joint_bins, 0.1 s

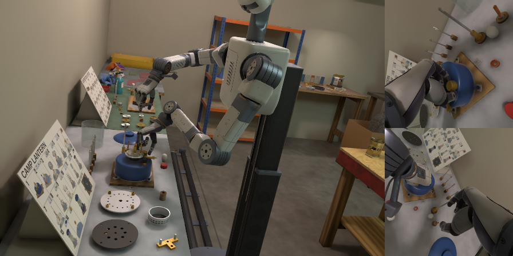R joints 49 72 -65 126 66 -49 10, 443 -217 1063, 0 0 -100, 71 70 0, 27, tips 15 18 124, 15 77 126, 6 44 74, -10 40 66, -22 39 60. L joints 18 -2 -62 95 -26 -97 42, 433 -40 916, 3 36 -93, -99 12 1, 16, tips 15 -25 124, 16 -69 125, 6 -43 72, -10 -40 62, -22 -40 56. Torso joints 862. Base. Camera 513 1325 1538, -19 -92 -33, -98 14 15

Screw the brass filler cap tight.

128 128 128 128 128 128 128 73 128 128 128 128 128 128 128 128 128 128 128 128 128 128 128 128 128 128 128 128 128 128 45 128 127 128 128 129 128 128 128 128 128 128 129 128 128 128 128 128 128 128
